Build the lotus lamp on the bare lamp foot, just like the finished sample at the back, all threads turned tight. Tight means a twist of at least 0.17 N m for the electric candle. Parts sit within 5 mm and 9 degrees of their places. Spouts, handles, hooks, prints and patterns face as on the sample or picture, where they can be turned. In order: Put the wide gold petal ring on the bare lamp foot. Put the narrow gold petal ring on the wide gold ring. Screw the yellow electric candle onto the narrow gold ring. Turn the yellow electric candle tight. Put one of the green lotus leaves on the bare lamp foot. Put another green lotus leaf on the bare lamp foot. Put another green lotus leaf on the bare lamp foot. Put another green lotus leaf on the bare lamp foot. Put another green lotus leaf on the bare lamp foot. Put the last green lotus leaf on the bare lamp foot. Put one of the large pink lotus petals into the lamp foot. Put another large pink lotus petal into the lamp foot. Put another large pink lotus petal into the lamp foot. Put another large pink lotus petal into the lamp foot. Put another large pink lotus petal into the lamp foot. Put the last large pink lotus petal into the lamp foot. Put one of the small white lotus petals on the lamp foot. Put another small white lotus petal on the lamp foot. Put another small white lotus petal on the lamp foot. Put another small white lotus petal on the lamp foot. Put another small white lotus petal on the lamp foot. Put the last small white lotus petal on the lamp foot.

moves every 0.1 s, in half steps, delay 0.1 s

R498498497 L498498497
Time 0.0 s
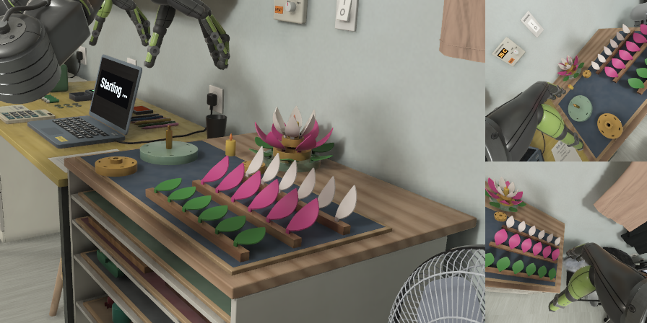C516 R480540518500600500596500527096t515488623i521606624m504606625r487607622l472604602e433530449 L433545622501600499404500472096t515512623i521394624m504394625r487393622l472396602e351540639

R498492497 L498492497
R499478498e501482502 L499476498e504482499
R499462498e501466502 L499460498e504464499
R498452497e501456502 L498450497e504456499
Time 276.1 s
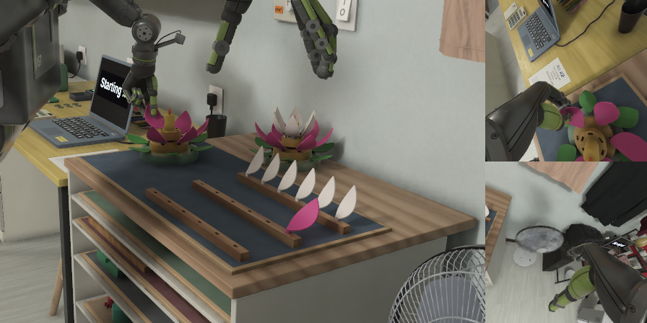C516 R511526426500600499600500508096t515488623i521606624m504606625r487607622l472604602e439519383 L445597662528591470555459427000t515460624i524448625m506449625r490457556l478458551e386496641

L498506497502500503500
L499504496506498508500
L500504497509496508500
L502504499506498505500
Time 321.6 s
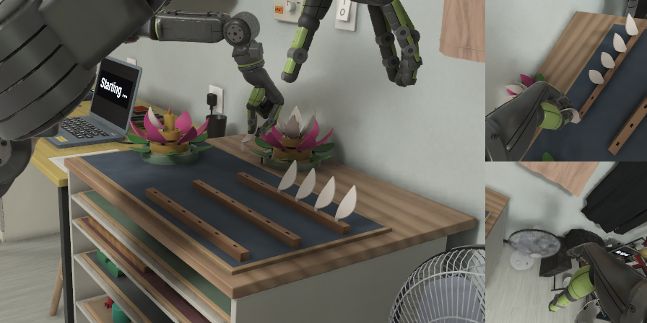C516 R531526418500600500599500517096t515488623i521606624m504606625r487607622l472604602e462519369 L510588600469595494407468484000t515460624i524447625m506447625r490459558l478459553e432534624

L416474551499574498500
L414472552499578498500
L414474552498578497500t501492497i499503499m500504498r500499499
L414474552498576497500t501491497i499504499m500505498l501500499
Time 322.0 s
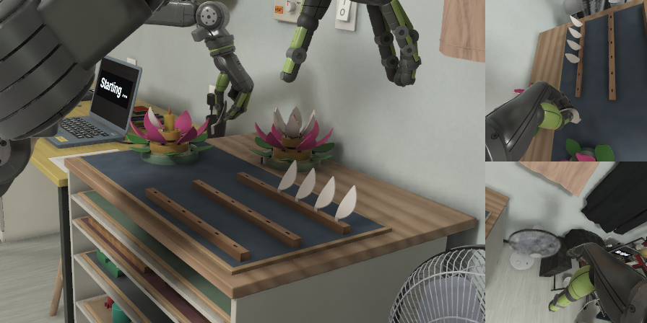C516 R531526419500600499599500517096t515488623i521606624m504606625r487607622l472604602e462519369 L492583612472595511412470537000t515460624i524447625m506447625r490458557l478458552e413526628

L414476552499576498500i499504498m499505497r500499499
L418476551497574500500t500491497i499506498m499506497
L425482546496566498500
L433492540497556500500
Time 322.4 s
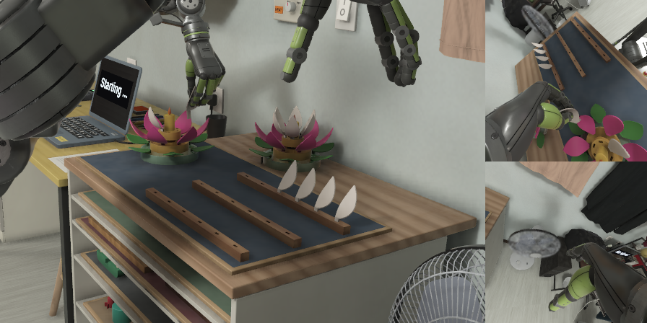C516 R531526419500600499599500517096t515488623i521606624m504606625r487607622l472604602e463519369 L474578624484596523444472578000t515459624i524447625m506448625r490457556l478458551e399518628

L445512534500548500500t500492497i499504498m500504498
L458530527500540500500t500493498i499503499
L467538520498528501500m500504499
L477536512498518501500
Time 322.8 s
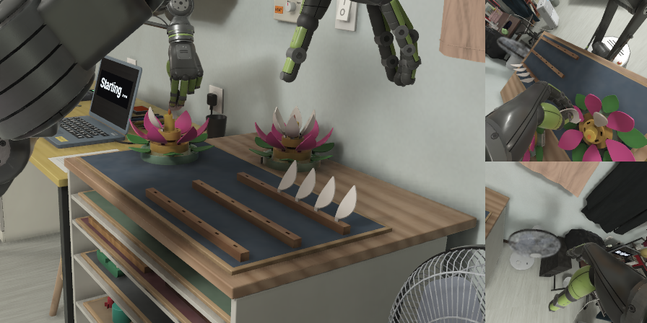C516 R531526419500600499599500517096t515488623i521606624m504606625r487607622l472604602e463519369 L464582632492596526473473592000t515460624i524447625m506448625r490457556l478458551e393514627

L489524506500510500500
L496512501
hold
hold
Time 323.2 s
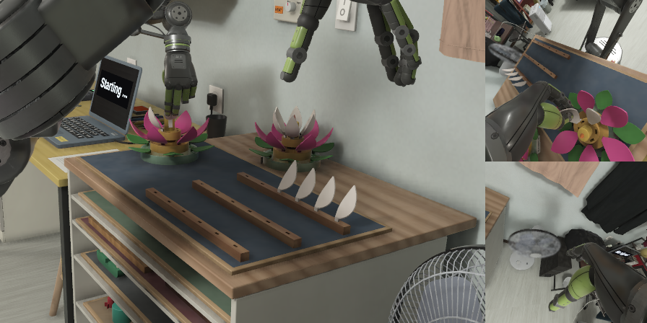C516 R531526419500600499599500517096t515488623i521606624m504606625r487607622l472604602e463519369 L461587633494596526479473594000t515460624i524447625m507448626r490457556l478458551e394514627

L499498498
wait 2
L500502500501504502500
L500508500501508504500
L500508500502508506500
L500504500504508505500
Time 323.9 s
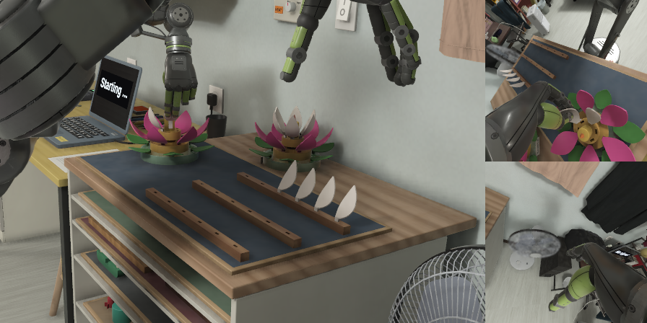C516 R531526419500600499599500517096t515488623i521606624m504606625r487607622l472604602e462519369 L462588633493596526482473595000t515460624i524447625m507448626r490457556l478458551e395515627

hold
L499500498
hold
hold
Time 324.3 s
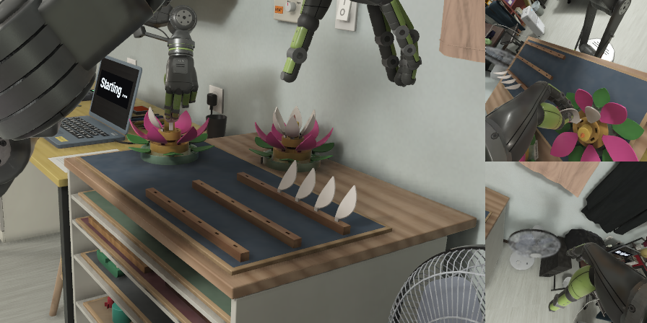C516 R531526419500600499599500517096t515488623i521606624m504606625r487607622l472604602e462519369 L462589633492596528486471595000t515460624i524447625m507448626r490457556l478458551e396516627

hold
L498500501
L497502502
L497502502
L496502501
L497504500
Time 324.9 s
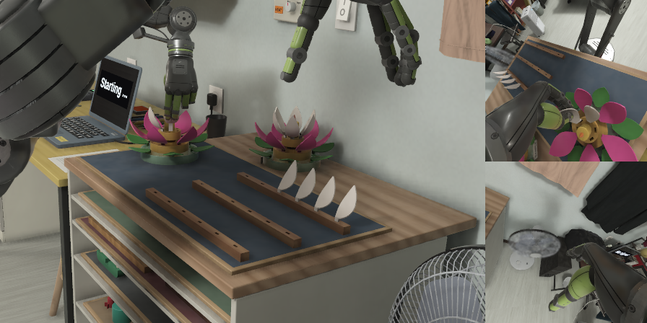C516 R531526419500600499599500517096t515488623i521606624m504606625r487607622l472604602e462519369 L462590634492596528486471595000t515460624i524447625m507448626r490457556l478458551e396516627

L500506500
L500506500499498498500
L500506500496498498500
L500506503489498496500
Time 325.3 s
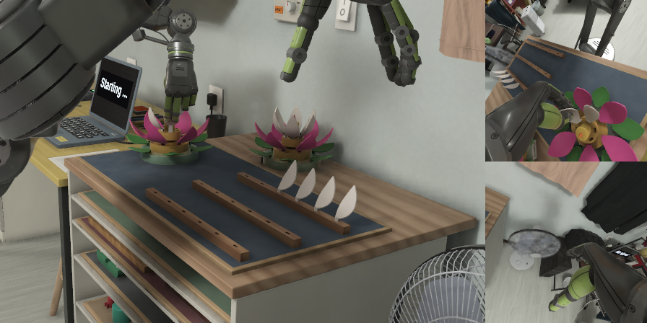C516 R531526419500600499599500517096t515488623i521606624m504606625r487607622l472604602e462519369 L462591634492596528485471595000t515460624i524447625m507448626r490457556l478458551e397516627

L500506503485498496500t501492497m499505497
L497504502490498497500t501491497
Lt501490496i499504498m499507496
L498502501499500498500i498505498
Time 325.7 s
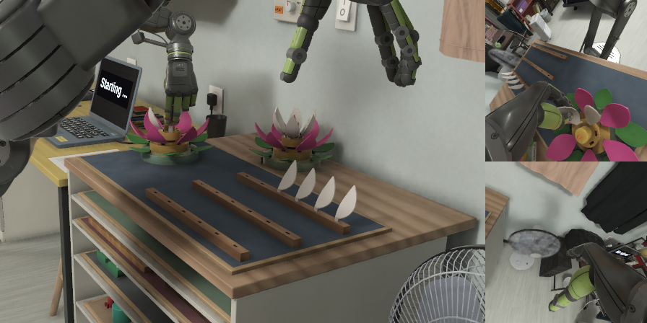C516 R531526418500600499599500517096t515488623i521606624m504606625r487607622l472604602e462519369 L462592634494598520483479596000t515459624i524447625m506448625r490457556l478458551e397517627

Lt501491497
hold
hold
hold
